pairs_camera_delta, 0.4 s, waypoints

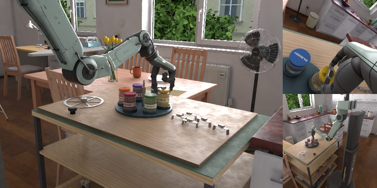R 105 -29 1332, -1 96 27, 94 -8 32, 37, tips 18 19 149, 19 95 150, 8 54 76, -13 52 68. Base. Camera 457, 1 -96 -27

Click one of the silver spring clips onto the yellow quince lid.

position x=+1 y=+4 z=+1 rotation rx=+0.2 ry=+0.7 rz=+0.3 grip=-15 thumb thumb_x=+3 thumb_y=+30 thumb_z=-6 index index_x=+4 index_y=-30 index_z=-6 middle middle_x=+0 middle_y=-1 middle_z=+0 ring ring_x=+0 ring_y=+0 ring_z=+0 | base forward=+0 left=+0 turn_left=+0.0
